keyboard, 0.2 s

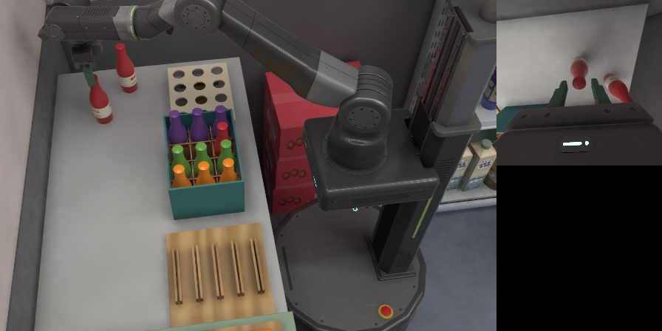R -429 1069 1127, 0 100 0, -14 0 99, 46. Base. Camera 1238, 0 79 61, 100 0 0

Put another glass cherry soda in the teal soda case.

> f17
